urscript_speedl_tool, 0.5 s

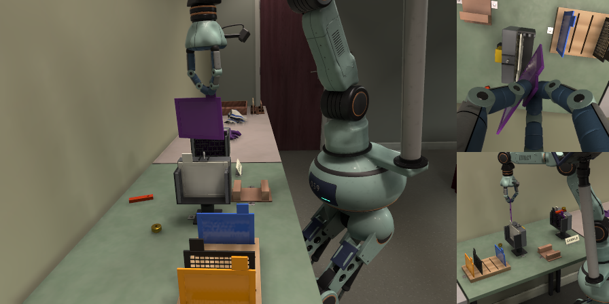R -47 70 711, 3 100 0, -46 2 -89, 1, tips 0 -10 146, 6 5 146, -6 5 146. Base. Camera 1222, -1 31 95, 100 4 0

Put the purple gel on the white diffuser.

speedl(in_tool([-0.012, -0.027, 0.138, 0.02, -0.01, -0.69]), a=5)
rq_move(255)
set_thumb([0.000, 0.000, 0.000])
set_index([0.000, 0.000, 0.000])
set_middle([0.000, 0.000, 0.000])
set_base([0.000, 0.000, 0.000])
